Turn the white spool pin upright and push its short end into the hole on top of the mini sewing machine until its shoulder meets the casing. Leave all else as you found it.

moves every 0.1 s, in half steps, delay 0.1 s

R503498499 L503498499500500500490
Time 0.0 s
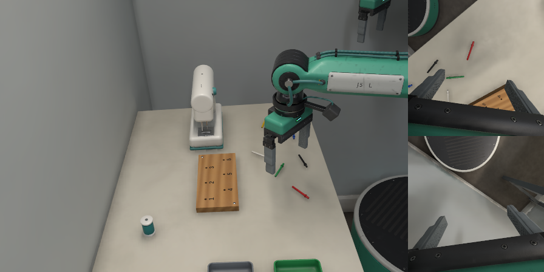C535 R619635560501600500428500430110e705614556 L531647430500600499427500431110e622590410

L502498504500510500500
L500498512500526500479
L497500520500542500500
L495502527500558500490
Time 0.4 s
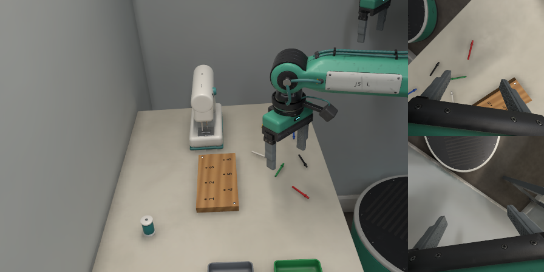C535 R619635560501600500428500430110e705614556 L530647432500600499416500446089e620588408

L493500531498568499500
L494500534498572499489
L493500535500574500500
L493500538500576500490
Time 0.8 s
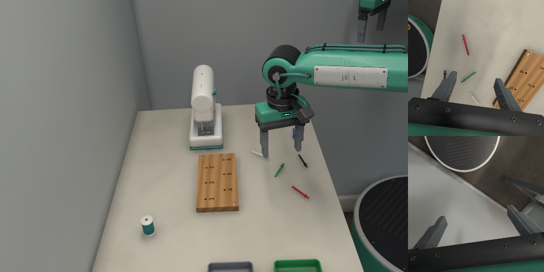C535 R619635560501600500428500430110e705614556 L529648439501600498401500490068e615583404

L494500536500574500500e459472487
L494502534501574498490e460474489
L494502534500574500500e456472492
L494500534500574500489e453468492
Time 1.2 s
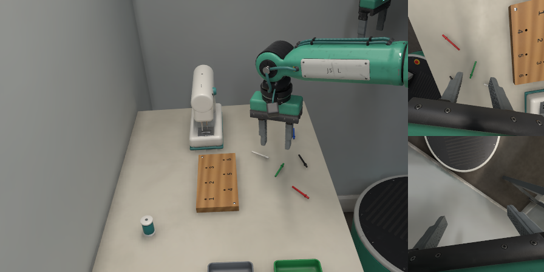C535 R619635560501600500428500430110e705614556 L526649448500600497415502552048e603574400

L494500534500574500500e451468496
L492500533500574500500e452470499
L492500533498574499500e452472501
L494500534498574499500e453472504
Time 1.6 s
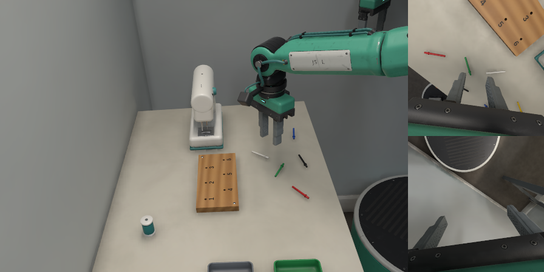C535 R619635560501600500428500430110e705614556 L524650454499600496451503587037e595569399

L492500533501574498500e455472505
L491500530501574498497e455472508
L492500528500574500500e457474509
L494500529500574500500e460478511
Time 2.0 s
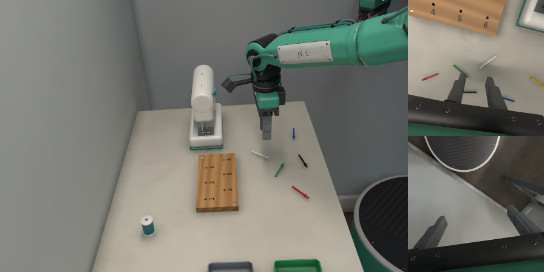C535 R619635560501600500428500430110e705613556 L522650461498600496506504600034e585563400

L493498526500570500500e465482511
L494498522500562500500
L497498517501548498500
L498498511501536498500
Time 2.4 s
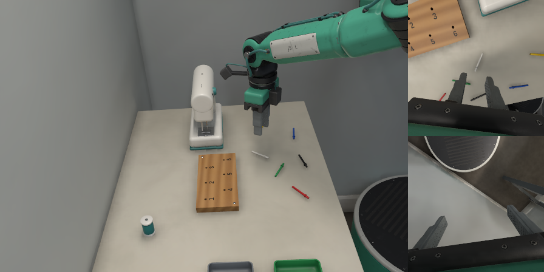C535 R619635560501600500428500430110e705614556 L520651466497600496553505584034e577558402

L501498505500522500500
hold
hold
hold
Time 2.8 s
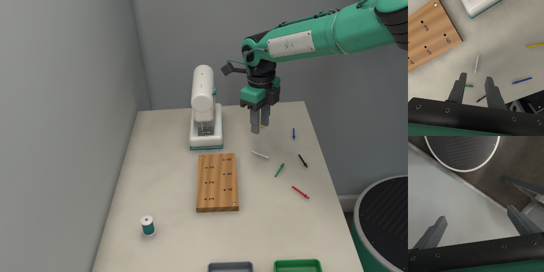C535 R619635560501600500428500430110e705614556 L520651467497600497564504576034e574556403

hold
hold
L504496500
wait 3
R502504501 L503502499
R502518501e498518499 L503516499e502522501
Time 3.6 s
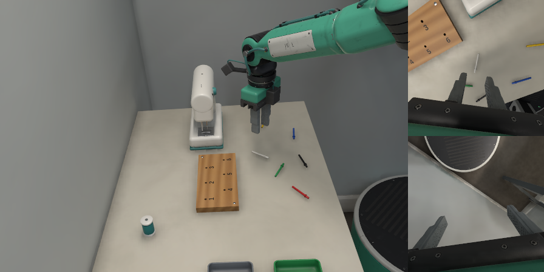C535 R619635560501600500428500430110e705614556 L520651467497600497564504576034e574556403

R504534500e498536499 L503534499e502540501
R503546499e500544500 L503544499e501548503
R503548499e502540501 L502546501e500548504
R503544499e500540500 L503542502e501544503
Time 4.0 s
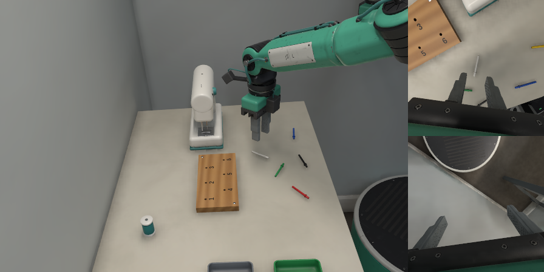C535 R619642560501600500428500430110e705620556 L520658467497600497564504577034e575563403

R503538499e498540499 L503536499e500540500
R503528499e494540499 L503528499e499534497
R503514499e493528500 L503514499e498522496
R502502501
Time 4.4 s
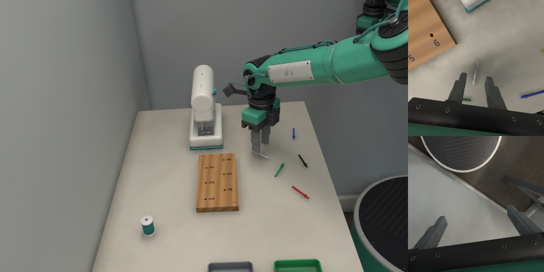C535 R619651560501600500428500430110e706629556 L520667468497600497564504577034e575572403

hold
hold
hold
L503498499500500500496
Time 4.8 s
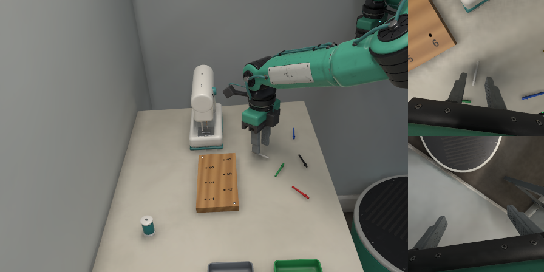C535 R619652560501600500428500430110e705630556 L520667467497600497564504577034e575573403

L503502499
L501506498500500500493
L501508498500502500500
L504508498500502500496
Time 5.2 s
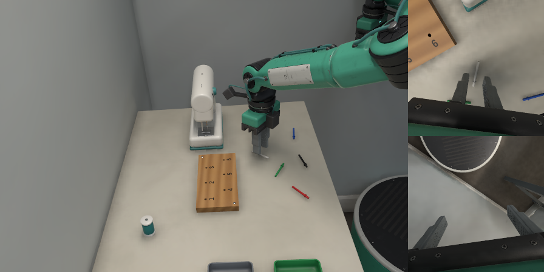C535 R619652560501600500428500430110e705630556 L520668467498600497564504576025e575573403

L504506498
L503506499499500502495
L503508499
L503508499
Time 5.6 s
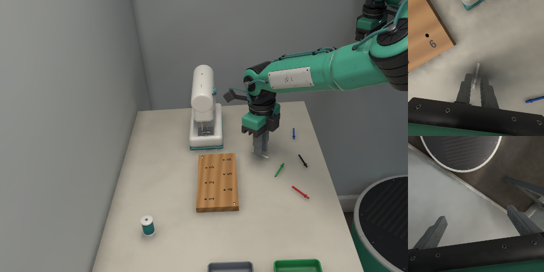C535 R619652560501600500428500430110e705630556 L520670467497600496565505576016e575575404

L503508499500502500500
L503506499
L501506498
L501504498
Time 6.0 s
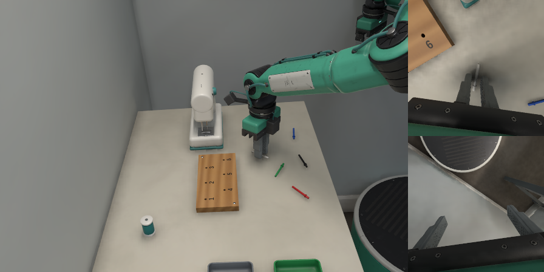C535 R619652560501600500428500430110e705630556 L520673467497600496566505575016e575576404

L503502499
L503498499
hold
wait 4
L502498501500500500483
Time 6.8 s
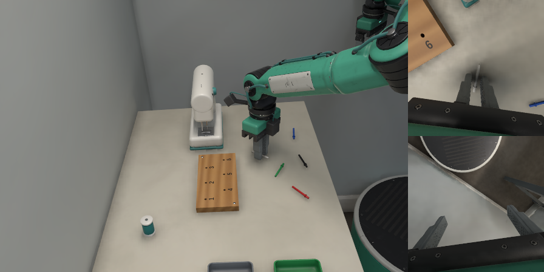C535 R619652560501600500428500430110e705630556 L520673467497600496566505575016e575576405

hold
hold
hold
L503496499
L502488504504498505500
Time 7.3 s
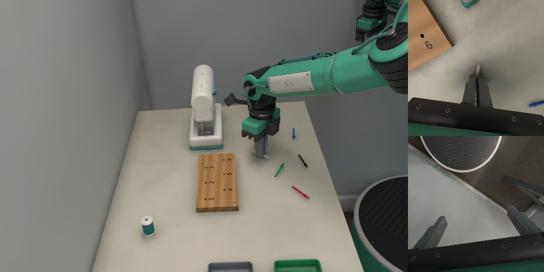C535 R619652560501600500428500430110e705630556 L520673467497600496566504575003e575576405

L500476507507498511500
L495460516512498519500
L491448527517496527500e501454475
L485442540522494532500e508462475
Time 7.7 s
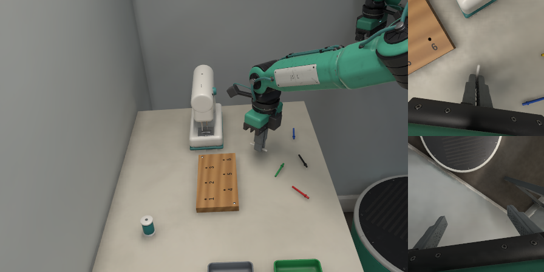C535 R619652560501600500428500430110e705630556 L519667470486599503564506577003e577573401

L479436553526494537500e532498478
L476432558528494543500e554532481
L474430559530494544500e565554490
L472432561530494544500e569572502
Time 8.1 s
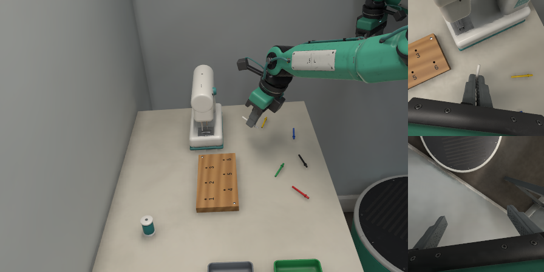C535 R619652560501600500428500430110e705630556 L514653481458588521558508581003e583571396

L470434561530494544500e571584518
L468434560528494545500
L468436560528492543500
L468438560528492543500
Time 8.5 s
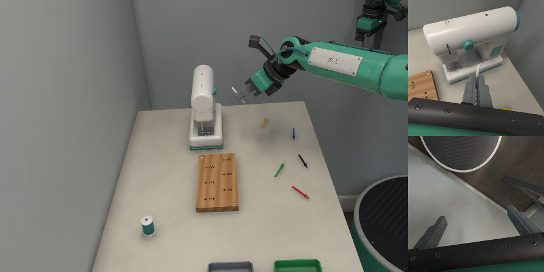C535 R619652560501600500428500430110e705630556 L507638494432564535551508585003e598587399

L466440559530494544500
L466442556528494545500e569606598
L465446554530494544500e566604618
L464454548527494540500
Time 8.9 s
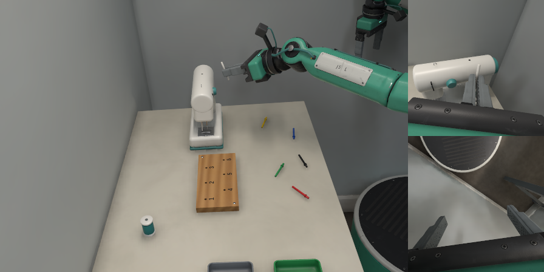C535 R619652560501600500428500430110e705630556 L497624508413525542544504590003e615615423

L463462541525494536500
L470474531519496530500
L477484519513496522500
L488490509509498512500
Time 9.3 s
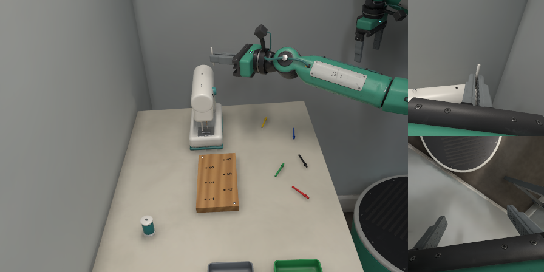C535 R619652560501600500428500430110e705630556 L490618514409501541541501591003e620625442

L496494502
hold
hold
L499500486
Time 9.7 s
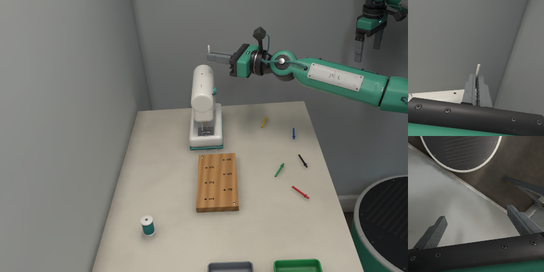C535 R619652560501600500428500430110e705630556 L489618515409497540540500592003e622628449

L494502471
L489506465
L487510468
L487510478
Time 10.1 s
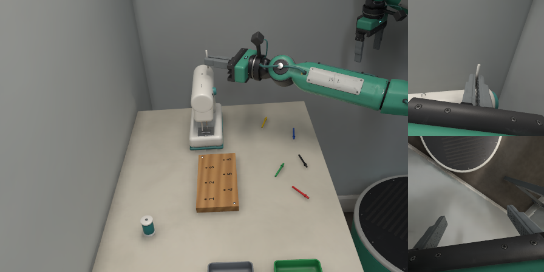C535 R619652560501600500428500430110e705630556 L486620508409497540540500591003e620626445

L491506492
L497502498
hold
hold
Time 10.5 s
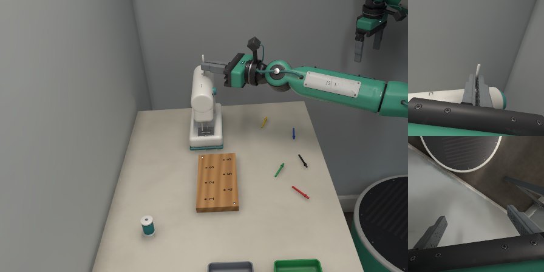C535 R619652560501600500428500430110e705630556 L484621507409497540540500592003e619626445

hold
L502498501
L496500502
L496500502
L499500502
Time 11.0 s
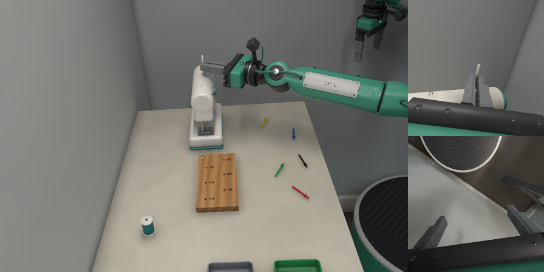C535 R619652560501600500428500430110e705630556 L484621507409497540540500592003e619626445

L499500502
L499500502
L499500502
L500500500
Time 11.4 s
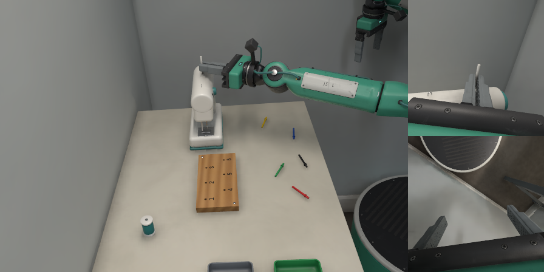C535 R619652560501600500428500430110e705630556 L483622508409497540540500591003e618626446

L500502500
L503498499
hold
hold
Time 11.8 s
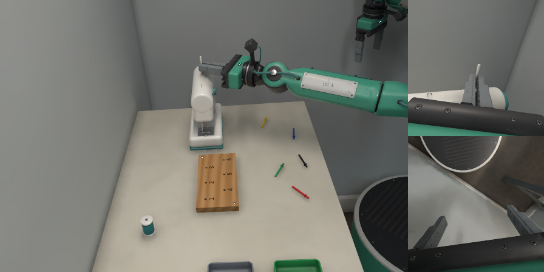C535 R619652560501600500428500430110e705630556 L483622508409497540540500591003e618626446

hold
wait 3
L503500499
L502502501
L499502502498500499500
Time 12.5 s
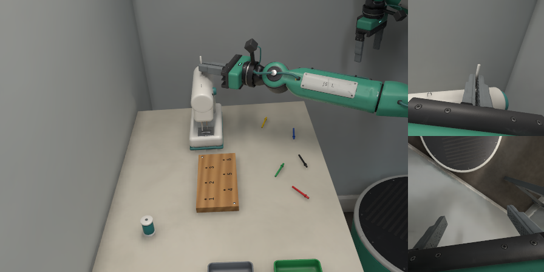C535 R619652560501600500428500430110e705630556 L483622508409496540540500591003e618626446

hold
L497502501
L499502502500500500500
hold
